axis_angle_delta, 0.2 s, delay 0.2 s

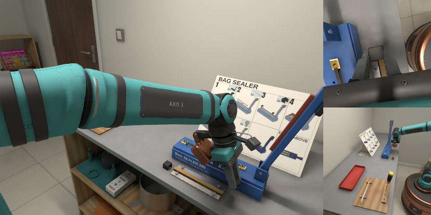R 450 -332 80, -11 -36 -93, -96 28 0, 25. Base. Camera -42 -281 518, 85 32 -42, 36 -93 2

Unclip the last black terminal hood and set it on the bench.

position: -0.5 0.1 -5.6; rotation: 0.95 0.29 0.07 0.1; gripper: 0.1
